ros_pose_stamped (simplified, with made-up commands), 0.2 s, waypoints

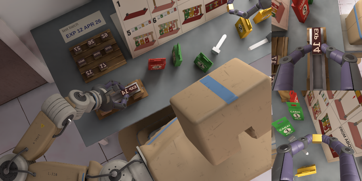R 357 -300 188, 26 70 -67, 94 -35 0, 14, tips 0 -15 145, 0 15 146. L 283 147 100, -1 -64 -76, -100 1 0, 14, tips 0 16 145, 0 -15 146. Base. Camera 64 221 1377, 16 -9 -98, -46 -89 0
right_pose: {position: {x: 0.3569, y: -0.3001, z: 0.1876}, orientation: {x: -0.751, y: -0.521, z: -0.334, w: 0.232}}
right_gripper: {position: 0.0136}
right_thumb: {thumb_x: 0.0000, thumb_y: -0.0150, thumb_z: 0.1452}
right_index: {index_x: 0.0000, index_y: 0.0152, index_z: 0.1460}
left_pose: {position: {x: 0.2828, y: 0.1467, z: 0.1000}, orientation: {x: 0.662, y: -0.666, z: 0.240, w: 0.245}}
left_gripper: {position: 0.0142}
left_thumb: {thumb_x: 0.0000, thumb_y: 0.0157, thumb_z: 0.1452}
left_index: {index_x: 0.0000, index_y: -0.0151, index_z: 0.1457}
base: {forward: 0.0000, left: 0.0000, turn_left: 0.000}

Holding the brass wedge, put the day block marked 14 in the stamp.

right_pose: {position: {x: 0.3567, y: -0.2999, z: 0.1881}, orientation: {x: -0.751, y: -0.521, z: -0.334, w: 0.230}}
right_gripper: {position: 0.0004}
right_thumb: {thumb_x: 0.0000, thumb_y: 0.0041, thumb_z: 0.1357}
right_index: {index_x: 0.0000, index_y: -0.0140, index_z: 0.1304}
left_pose: {position: {x: 0.2827, y: 0.1468, z: 0.0988}, orientation: {x: 0.662, y: -0.666, z: 0.243, w: 0.243}}
left_gripper: {position: 0.0000}
left_thumb: {thumb_x: 0.0000, thumb_y: 0.0082, thumb_z: 0.1417}
left_index: {index_x: 0.0000, index_y: -0.0041, index_z: 0.1411}
base: {forward: 0.0006, left: -0.0003, turn_left: 0.001}
